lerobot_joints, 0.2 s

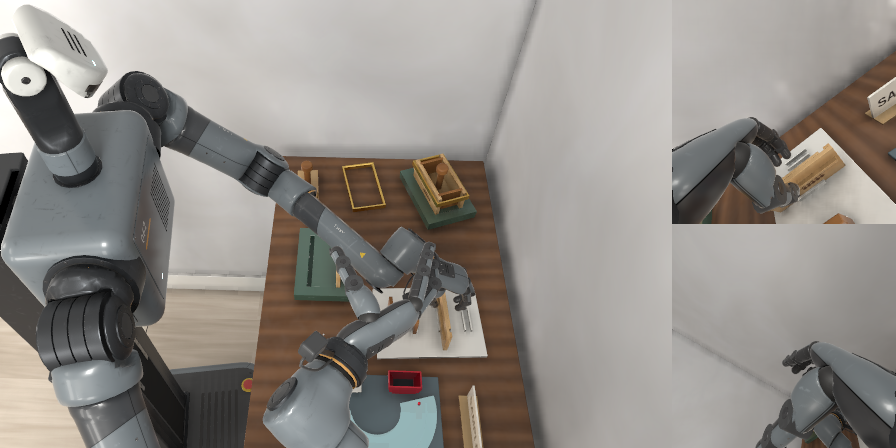R joints 7 44 24 120 -76 59 -118, 466 -194 1443, 5 100 3, 99 -5 -10, 96, tips 17 -13 122, 29 106 124, 6 107 125, -18 107 121. L joints 43 11 -53 66 10 -59 55, 673 -16 958, 3 0 -100, -99 10 -3, 34, tips 17 -22 123, 26 -72 125, 6 -72 125, -13 -40 66. Torso joints 825. Camera 364 -571 2024, 7 60 -80, 99 -11 0
{"right_j1.pos": 7.1, "right_j2.pos": 44.4, "right_j3.pos": 24.3, "right_j4.pos": 119.6, "right_j5.pos": -75.9, "right_j6.pos": 58.6, "right_j7.pos": -117.8, "right_grip.pos": 100, "right_thumb_x.pos": 16.8, "right_thumb_y.pos": -12.7, "right_thumb_z.pos": 121.9, "right_index_x.pos": 29.1, "right_index_y.pos": 105.9, "right_index_z.pos": 123.5, "right_middle_x.pos": 5.6, "right_middle_y.pos": 107.0, "right_middle_z.pos": 124.6, "right_ring_x.pos": -18.0, "right_ring_y.pos": 106.8, "right_ring_z.pos": 121.1, "left_j1.pos": 43.4, "left_j2.pos": 11.3, "left_j3.pos": -52.7, "left_j4.pos": 65.8, "left_j5.pos": 10.1, "left_j6.pos": -59.1, "left_j7.pos": 55.0, "left_grip.pos": 35, "left_thumb_x.pos": 16.6, "left_thumb_y.pos": -21.5, "left_thumb_z.pos": 123.3, "left_index_x.pos": 25.8, "left_index_y.pos": -72.2, "left_index_z.pos": 124.9, "left_middle_x.pos": 5.6, "left_middle_y.pos": -71.8, "left_middle_z.pos": 124.6, "left_ring_x.pos": -13.1, "left_ring_y.pos": -40.0, "left_ring_z.pos": 66.3, "t1.pos": 824.7}

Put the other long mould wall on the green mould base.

{"right_j1.pos": 7.1, "right_j2.pos": 44.4, "right_j3.pos": 24.3, "right_j4.pos": 119.6, "right_j5.pos": -75.9, "right_j6.pos": 58.6, "right_j7.pos": -117.7, "right_grip.pos": 100, "right_thumb_x.pos": 16.8, "right_thumb_y.pos": -12.7, "right_thumb_z.pos": 121.9, "right_index_x.pos": 29.1, "right_index_y.pos": 105.9, "right_index_z.pos": 123.5, "right_middle_x.pos": 5.6, "right_middle_y.pos": 107.0, "right_middle_z.pos": 124.6, "right_ring_x.pos": -18.0, "right_ring_y.pos": 106.8, "right_ring_z.pos": 121.1, "left_j1.pos": 43.4, "left_j2.pos": 11.3, "left_j3.pos": -52.8, "left_j4.pos": 65.6, "left_j5.pos": 10.1, "left_j6.pos": -58.9, "left_j7.pos": 55.0, "left_grip.pos": 30, "left_thumb_x.pos": 16.6, "left_thumb_y.pos": -25.5, "left_thumb_z.pos": 123.3, "left_index_x.pos": 25.8, "left_index_y.pos": -67.2, "left_index_z.pos": 124.9, "left_middle_x.pos": 5.6, "left_middle_y.pos": -66.8, "left_middle_z.pos": 124.6, "left_ring_x.pos": -13.3, "left_ring_y.pos": -39.9, "left_ring_z.pos": 66.4, "t1.pos": 824.7}
